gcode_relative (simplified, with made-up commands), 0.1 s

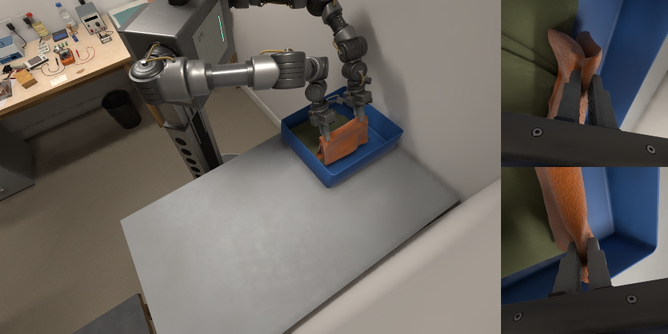R 570 -12 148, 37 -32 -87, 66 -57 48, 9. L 690 125 148, 36 -32 -88, 66 -58 48, 10. Camera 548 -710 996, -24 48 -85, 95 31 -9

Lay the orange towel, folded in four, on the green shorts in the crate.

T1 G91 G1 X-4.9 Y4.5 Z-4.3 A0.1 B0.3 C0.0 S4.2
T2 G91 G1 X-4.9 Y4.3 Z-4.5 A0.2 B0.0 C0.0 S5.9
